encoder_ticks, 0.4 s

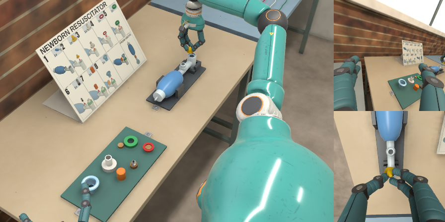R joints 87 115 -66 77 109 -90 -1, 405 -634 949, 0 0 -100, 98 -20 0, 3, tips 0 -10 146, 12 14 148, -12 7 146. L joints 14 71 30 143 -109 31 -64, 467 215 1073, 77 -64 -7, -62 -77 15, 126, tips 0 75 145, 12 -74 147, -12 -74 147. Torso joints 378. Base. Camera 52 631 1919, 24 -66 -71, -94 -34 1
3041,3353,1299,2924,3292,1021,2034,3,0,-10,146,12,14,148,-12,7,146,2210,2861,2395,3671,810,2398,1324,126,0,75,145,12,-74,147,-12,-74,147,378,0,0,2048

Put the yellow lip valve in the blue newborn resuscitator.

3028,3344,1288,2882,3297,1032,2000,0,0,-7,145,12,9,145,-12,6,146,2210,2861,2395,3671,810,2398,1324,126,0,75,145,12,-74,147,-12,-74,147,378,0,0,2048
